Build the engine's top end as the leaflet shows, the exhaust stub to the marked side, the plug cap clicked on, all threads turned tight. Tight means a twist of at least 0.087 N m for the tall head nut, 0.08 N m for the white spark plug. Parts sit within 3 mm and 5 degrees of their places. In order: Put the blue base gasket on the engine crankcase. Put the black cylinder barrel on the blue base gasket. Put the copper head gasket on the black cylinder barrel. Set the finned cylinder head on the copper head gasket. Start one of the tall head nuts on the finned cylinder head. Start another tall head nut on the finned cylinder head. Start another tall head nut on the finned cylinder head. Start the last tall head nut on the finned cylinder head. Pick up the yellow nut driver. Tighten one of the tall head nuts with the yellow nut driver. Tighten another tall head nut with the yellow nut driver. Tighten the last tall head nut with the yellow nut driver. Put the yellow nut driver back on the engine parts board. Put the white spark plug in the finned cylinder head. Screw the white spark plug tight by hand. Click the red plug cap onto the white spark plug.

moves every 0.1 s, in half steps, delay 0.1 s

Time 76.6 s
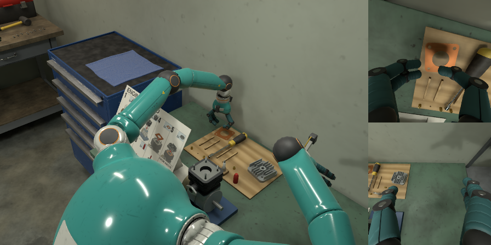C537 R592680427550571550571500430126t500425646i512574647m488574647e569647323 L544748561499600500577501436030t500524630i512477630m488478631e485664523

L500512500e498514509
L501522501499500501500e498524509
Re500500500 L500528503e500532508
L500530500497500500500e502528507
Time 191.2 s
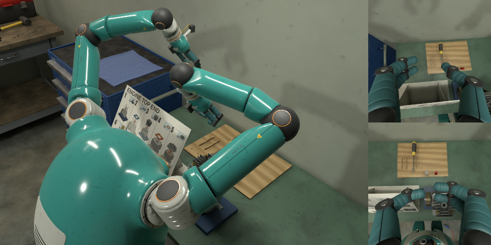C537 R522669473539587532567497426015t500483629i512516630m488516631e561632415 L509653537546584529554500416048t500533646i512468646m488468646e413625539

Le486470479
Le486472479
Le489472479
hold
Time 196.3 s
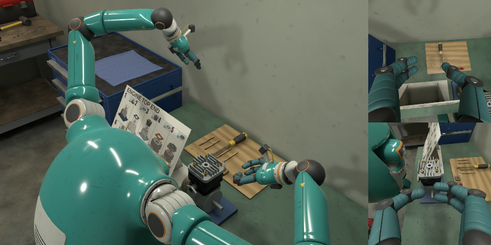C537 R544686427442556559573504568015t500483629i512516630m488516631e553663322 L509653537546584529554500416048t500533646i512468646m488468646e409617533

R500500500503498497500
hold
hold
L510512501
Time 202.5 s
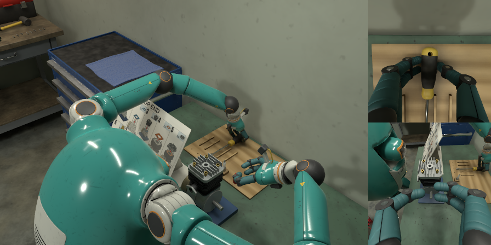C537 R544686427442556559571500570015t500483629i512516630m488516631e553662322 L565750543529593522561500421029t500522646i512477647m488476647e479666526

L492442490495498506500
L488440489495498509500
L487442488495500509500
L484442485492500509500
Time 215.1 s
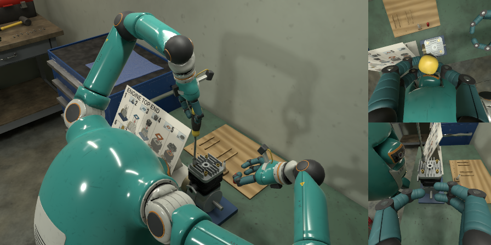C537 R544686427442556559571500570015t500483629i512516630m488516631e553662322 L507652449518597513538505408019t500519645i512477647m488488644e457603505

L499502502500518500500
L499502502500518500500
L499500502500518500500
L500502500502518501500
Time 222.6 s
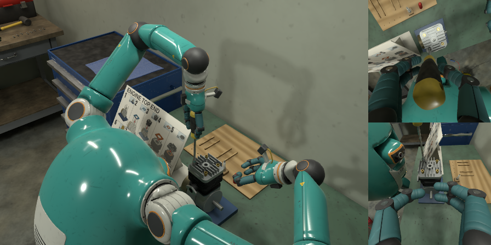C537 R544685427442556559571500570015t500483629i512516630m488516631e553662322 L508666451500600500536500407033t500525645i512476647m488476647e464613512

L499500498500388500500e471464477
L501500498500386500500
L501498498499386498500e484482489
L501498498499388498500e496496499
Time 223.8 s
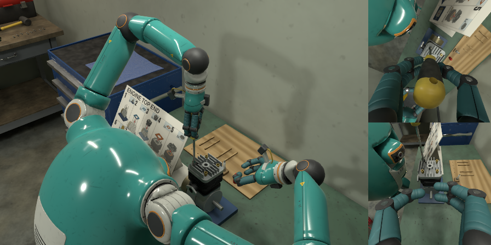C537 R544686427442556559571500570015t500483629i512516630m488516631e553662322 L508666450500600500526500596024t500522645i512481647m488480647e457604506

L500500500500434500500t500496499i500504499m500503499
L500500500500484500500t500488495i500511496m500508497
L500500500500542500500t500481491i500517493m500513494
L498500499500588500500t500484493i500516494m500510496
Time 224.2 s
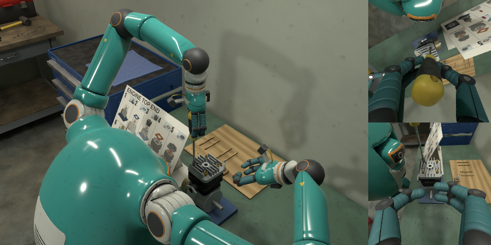C537 R544685427442556559571500570015t500483629i512516630m488516631e553662322 L508666450500600500479500598018t500519645i512481647m488486646e454600502

L498500501502610501500t500484494i500519493m500507498
L499500502502612501500t500485494m500505498
L499500502502612501500
L499500502502612501500t500486495i500518494m500504499
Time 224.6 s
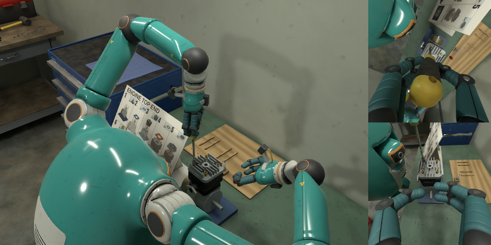C537 R544685427442556559571500570015t500483629i512516630m488516631e553662322 L508666450500600500549500587014t500517645i512482647m488490644e460607508

L499502502502612501500t500487495i500517494e524532518
L500502500502612501500i500516494m500503499e518522510
L500500500502614501500t500488495i500514495m500502499
L499500502502614501500t500489496i500513496
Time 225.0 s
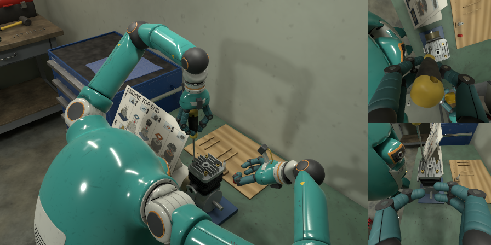C537 R544685427442556559571500570015t500483629i512516630m488516631e553661322 L508666450500600499597500523014t500517645i512482647m488490644e465613512

L501502502502612501500t500490496m500501499
L501502502502612501500i500514495
L500500500501612502500m500501500
L500500500501612502500e518524501
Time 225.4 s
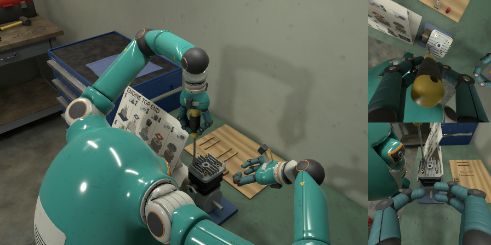C537 R544685427442556559571500570015t500483629i512516630m488516631e553661322 L508666451500600500582500443015t500517645i512481647m488490644e471622514

L502500501502612501500e500500500
L502502501500612500500e499496498
L502500501500614500500e500500500
L502500501500614500500e498498499
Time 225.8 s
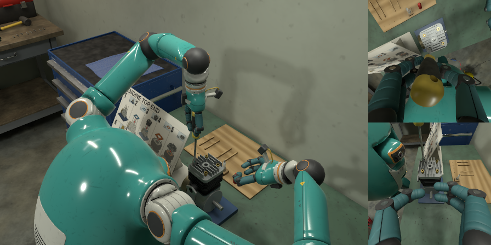C537 R544685427442556559571500570015t500483629i512516630m488516631e553661322 L508666451500600500514500401015t500517645i512482647m488490645e472624515

L502500499502612501500e503500497
L501500498501612502500e502502499
L501500498501614502500e500500500
L502500499499614502500e500500500
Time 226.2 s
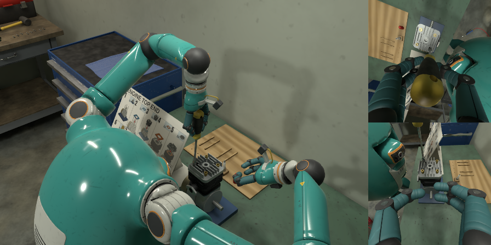C537 R544685427442556559571500570015t500483629i512516630m488516631e553662322 L508666451500600500436500423015t500517645i512482647m488490645e473624514

L501500498500612500500e500500500
L501500498502612501500e499496498
L501500498502614501500e504504499
L499500496501614502500
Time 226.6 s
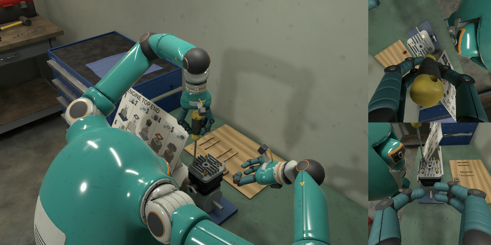C537 R544685427442556559571500570015t500483629i512516630m488516631e553662322 L509666451500600500400500496015t500517645i512482647m488490645e473624514

L499500498501612502500e523532500
L501500498501604502500
L499500498500566500500
L499500498500526500500
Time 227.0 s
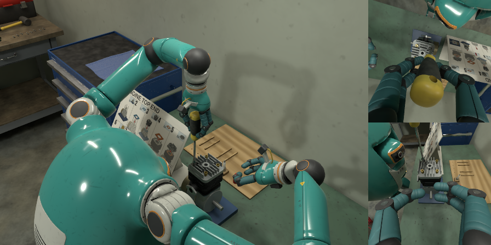C537 R544686427442556559571500570015t500483629i512516630m488516631e553662322 L509666450500600500429500570015t500517645i512482647m488490645e477630514

hold
L500500500
Lt500493498i500510497m500501500
L500500500500498500500t500498499i500504499
L500500500500490500500t500501500i500499500m500499500
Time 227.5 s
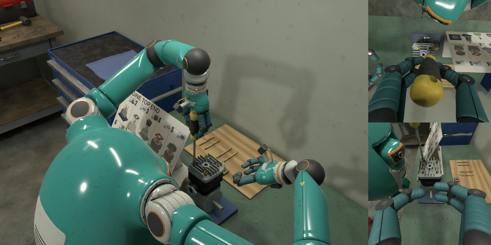C537 R544685427442556559571500570015t500483629i512516630m488516631e553662322 L509666450500600500437500578015t500518645i512482647m488490645e478631514

L500500500500454500500t500502500i500498500m500497500e487480500
L500500500498414499500t500503500i500497500m500496500
L500500500499394498500t500504500i500496500m500495500
L499500502499390498500t500506500i500495500m500491501e474462496
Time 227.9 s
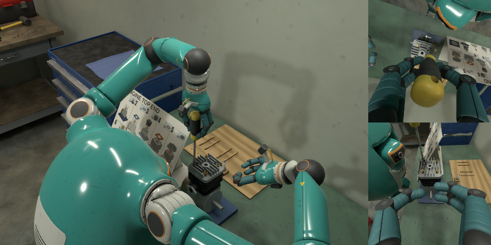C537 R544686427442556559571500570015t500483629i512516630m488516631e553662322 L509666450500600500415500553020t500521645i512479647m488487645e475627514

L501500502498388499500t500504500i500498500m500491502
L499498502498388499500t500501500
L499500504498390499500m500496501e473464492
L499498502499390498500
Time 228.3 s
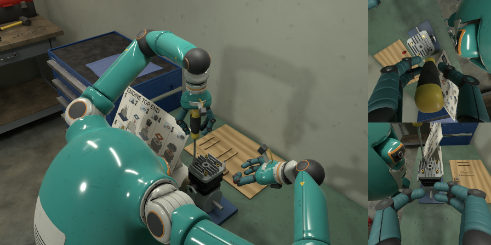C537 R544686427442556559571500570015t500483629i512516630m488516631e553661322 L509666450500600500403500474032t500526645i512476647m488478646e470620514

L499500502499390498500e470462487
L498500499498390499500m500499500
L498498499498390499500e472464483
L498498501498390499500
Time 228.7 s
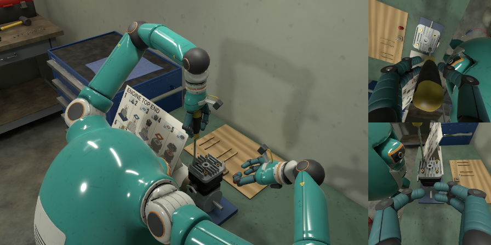C537 R544686427442556559571500570015t500483629i512516630m488516631e553662322 L508666451500600500453500412032t500525645i512476647m488477647e464612511

L498498501498390499500e469462478
L498500499498390499500
L498498499501390498500e488486490
L498500499500388500500e502502501
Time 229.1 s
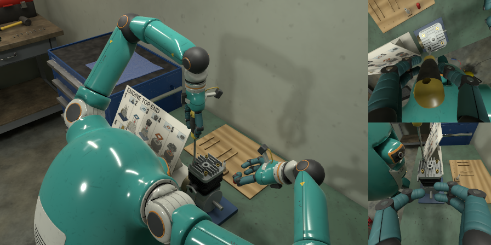C537 R544685427442556559571500570015t500483629i512516630m488516631e553662322 L508666451500600500532500405032t500525645i512476647m488476647e457604507

L500502500498388499500e503504503
L501500498498390499500e502500501
L499500498498390499500e501498498
L499500498498390499500e499498498
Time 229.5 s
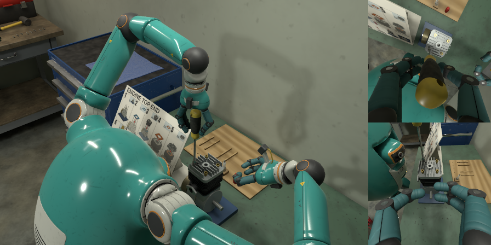C537 R544685427442556559571500570015t500483629i512516630m488516631e553662322 L508666451500600500591500459032t500525645i512476647m488476647e458605507

L501500498500390500500e501500498
L501500498500388500500e502502499
L501500498499388498500e499498498
L501500498498390499500t500496500i500505499m500504500e498498499
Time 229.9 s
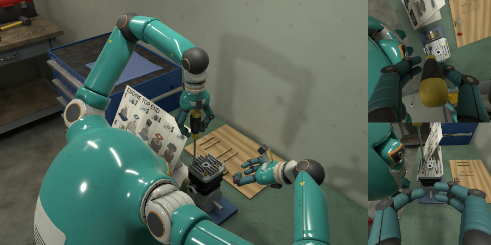C537 R544685427442556559571500570015t500483629i512516630m488516631e553662322 L508666450500600500596500528032t500525645i512476647m488476647e458604506

L500498500498390499500t500495500i500506499m500505500e502500499
L502500501498390499500t500495500i500506500m500505500e504502499
L502502501498388499500t500495500i500505500m500505500e495494494
L502500499498396499500t500498499i500501499m500502499
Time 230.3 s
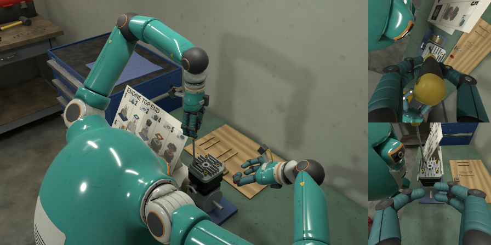C537 R544686427442556559571500570015t500483629i512516630m488516631e553662322 L508666450500600500536500593023t500521645i512481646m488480647e458604506

L501500498500436500500t500490496i500507497m500507497
L498500499500484500500t500482492i500514494m500512495
L498500499500542500500t500480491i500517494m500513495
L498498499500588500500t500480491i500519493m500511496
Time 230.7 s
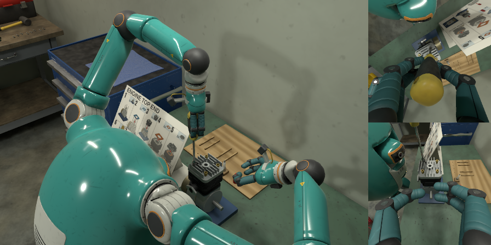C537 R544685427442556559571500570015t500483629i512516630m488516631e553662322 L508666450500600500489500599015t500517644i512482646m488487644e456602504

L498498499502610501500i500520492
L498498501502614501500i500519493m500509497
L498500501502612501500t500482492
L499500502502612501500t500483492i500518493m500508497e524532518
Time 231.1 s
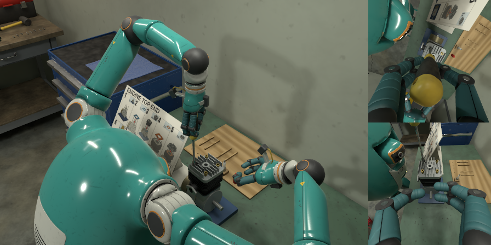C537 R544685427442556559571500570015t500483629i512516630m488516631e553662322 L508666450500600500558500582013t500516644i512482646m488489644e461609509

L499500502502612501500t500484493i500518494m500507497e521524508
L499500502502612501500i500517494
L499500502502614501500t500485494m500506498
L501500502502614501500
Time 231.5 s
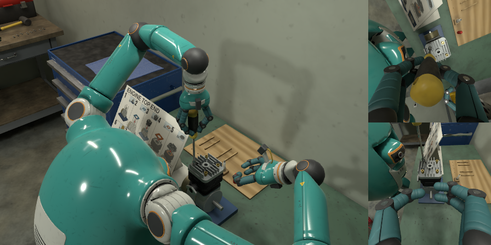C537 R544686427442556559571500570015t500483629i512516630m488516631e553662322 L508666450500600500599500513013t500516644i512482646m488489644e466615513

L502500501501612502500
L502500501501612502500t500486494i500516494
L502500501502612501500i500515495m500505498e511512499
L501500502502612501500t500487495e501504502
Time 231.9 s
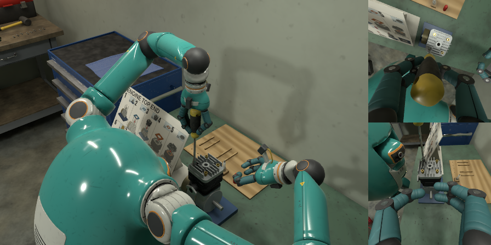C537 R544685427442556559571500570015t500483629i512516630m488516631e553662322 L508666451499600500576500435014t500516644i512482646m488489644e472624515

L500500500502612501500e500500500
L500500500500614500500e502502499
L502500499500614500500m500504498e499496498
L502500501499612502500t500488495i500514495e496494499
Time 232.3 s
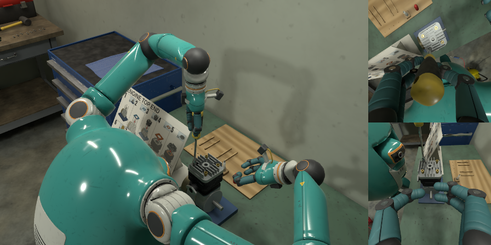C537 R544685427442556559571500570015t500483629i512516630m488516631e553662322 L508666451500600500503500400014t500516645i512482646m488489644e473624515

L502500501501612502500e500500500
L502500499502614501500e500500500
L501500498502614501500e504506501
L501500498502612501500e502502499
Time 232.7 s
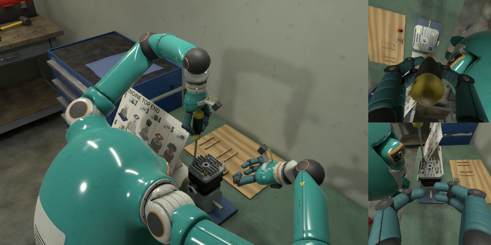C537 R544686427442556559571500570015t500483629i512516630m488516631e553661322 L509666451500600500428500431014t500516645i512482646m488489644e473624514

L501500498499612502500e502502499
L501500496499612502500e500500500
L501500498501614502500e499496498
L499500498502614501500
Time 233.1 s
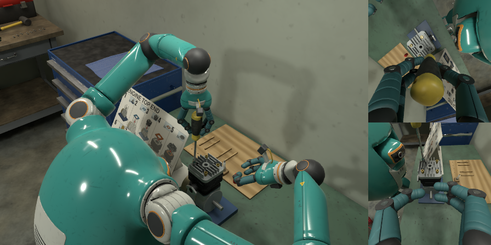C537 R544686427442556559571500570015t500483629i512516630m488516631e553662322 L509666450500600500400500506014t500516645i512482646m488489644e473624514

L499500496502612501500e518526501
L499500496501604502500
L499500498499568502500
L499500498500526500500
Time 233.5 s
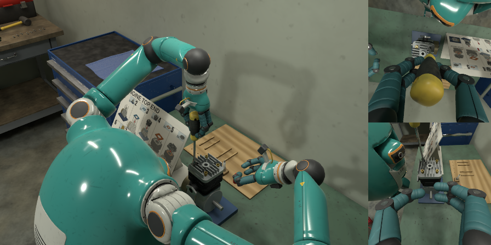C537 R544686427442556559571500570015t500483629i512516630m488516631e553662322 L509666450500600500436500577014t500516645i512482646m488489644e476629514

hold
hold
Lt500494498i500507498m500502499
L498500499500490500500t500499500i500501500m500501500
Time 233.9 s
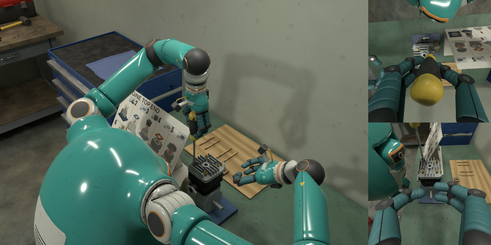C537 R544685427442556559571500570015t500483629i512516630m488516631e553662322 L509666450500600500445500584014t500516645i512482646m488489644e477630514

L500500500500452500500t500501500i500498500m500499500
L500500500498410499500t500502500i500497500m500497500e477468500
L500500500498390499500t500503500i500496500m500496500
L500500500499386498500t500505500i500495500m500492501
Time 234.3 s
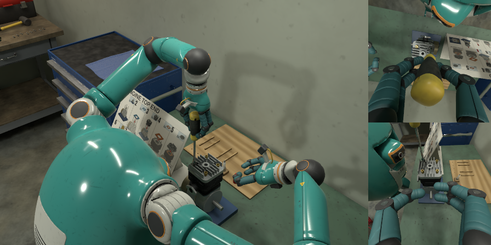C537 R544686427442556559571501570015t500483629i512516630m488516631e553662322 L509666450500600500421500561018t500519645i512480646m488488644e475627514

L501500502499386498500t500506500i500497500m500490502e471464498
L499498502499388498500
L499498502498388499500t500502500e469460491
L499500502498388499500
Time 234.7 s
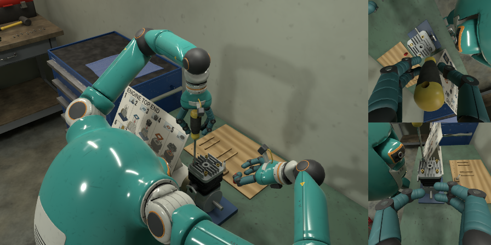C537 R544686427442556559571500570015t500483629i512516630m488516631e553662322 L509666450500600500402500482031t500525645i512476647m488478646e469619513

L499498502498388499500
L498500501498388499500e469462485
L498498501499386498500
L498498501499386498500
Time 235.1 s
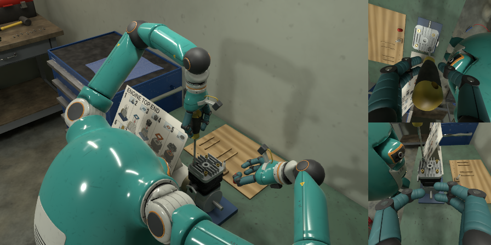C537 R544686427442556559571500570015t500483629i512516630m488516631e553662322 L509666451499600500447500415032t500526645i512476647m488477646e463611511

L498500499498388499500e473466478
L498500499498388499500e482478484
L498498499498388499500e497496497
L498500499498388499500e503504503
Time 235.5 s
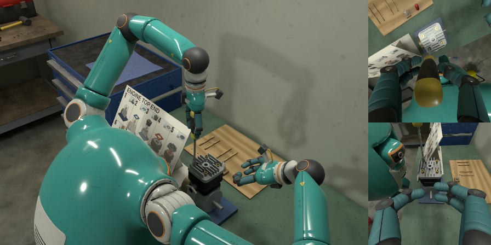C537 R544685427442556559571500570015t500483629i512516630m488516631e553662322 L508666451500600500527500404032t500526645i512476647m488477646e457604507

L500498500500388500500e501498498
L499500498500386500500e498498499
L499500498498386499500e501500498
L501502498498388499500e500500500
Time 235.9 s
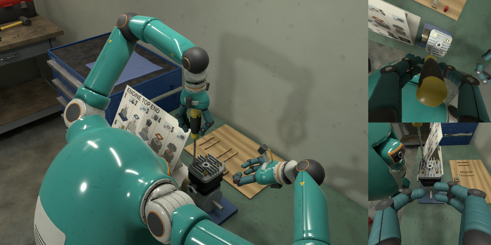C537 R544685427442556559571500570015t500483629i512516630m488516631e553661322 L508666451500600500590500456032t500526645i512476647m488477646e458604507

L501500498498388499500e497496497
L501500498500388500500e501498496
L501500498500386500500e504504501
L501500498499386498500t500496500i500504500m500503500e503504503
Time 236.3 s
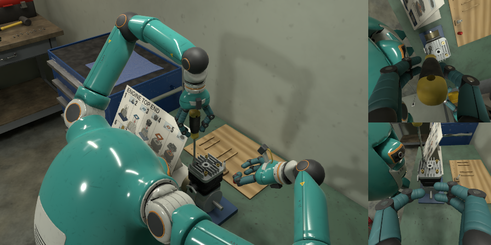C537 R544685427442556559571500570015t500483629i512516630m488516631e553662322 L508666450500600500596500526032t500526645i512476647m488477646e457604506

L502500501498386499500t500495500i500505500m500504500e501502502
L502500499498388499500i500505500e499498498
L502500499498388499500t500495500i500505500m500504500e499496496
L501500498498394499500t500501500i500505500m500504501
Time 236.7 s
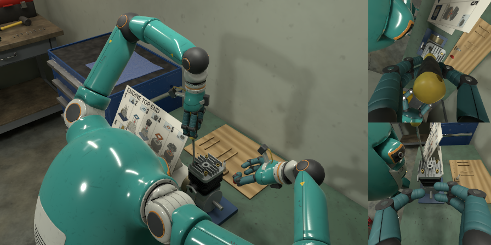C537 R544685427442556559571500570015t500483629i512516630m488516631e553662322 L508666450500600500536500593025t500522645i512480647m488480646e458604506

L500498500500434500500i500501500
L498500499500484500500t500491497i500506498m500504499
L498500499500542500500t500480492i500511495m500510495
L498500499502588501500t500474489i500517493m500515493
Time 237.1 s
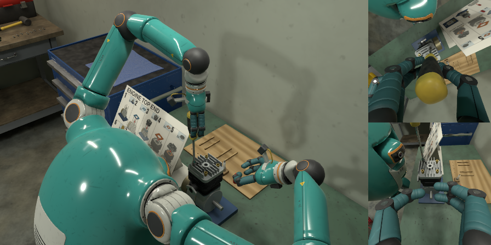C537 R544685427442556559571500570015t500483629i512516630m488516631e553661322 L508666450500600500488500599022t500522646i512482647m488484647e457602505

L498500501502610501500t500478490i500519492m500511495
L498498499502614501500t500479491i500522492m500508497
L498498499502612501500m500507498
L498500501502612501500t500481492i500521492m500506498e523530515
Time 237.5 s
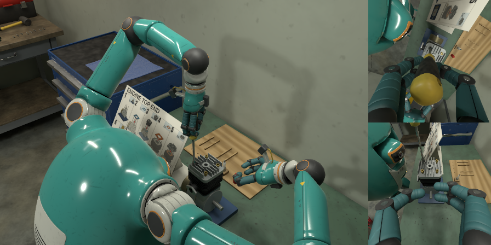C537 R544685427442556559571500570015t500483629i512516630m488516631e553661322 L508666450500600500557500582015t500517644i512481647m488490643e462609510

L499500502501614502500t500482492
L499500502502614501500t500483493i500520493m500505498e521530513
L499500502502612501500t500484493i500519493m500504498
L499500502502612501500t500485493
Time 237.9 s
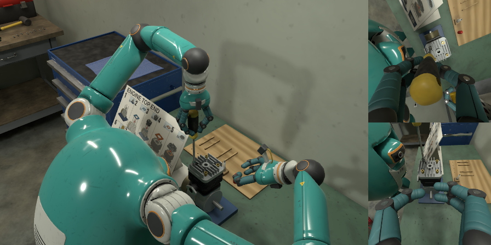C537 R544685427442556559571500570015t500483629i512516630m488516631e553661322 L508666450500600500599500513015t500517645i512480647m488490644e467616513

L501500502501612502500t500485494i500518494m500503499
L501500502502612501500e522530504
L502500501502612501500e509516505
L502500501502612501500t500486495e504506501
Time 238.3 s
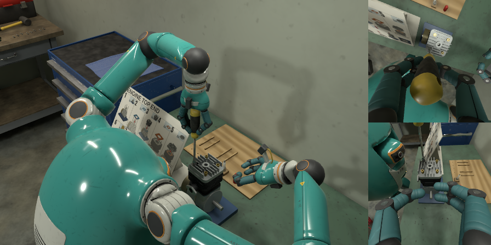C537 R544686427442556559571500570015t500483629i512516630m488516631e553661322 L508666451500600500576500435015t500517645i512480647m488490644e472624515

L502500501501614502500e500500500
L502500501499614502500e500500500
L502500499500612500500t500487495i500517494m500503499e500500500
L502500499500612500500m500502499e496494499
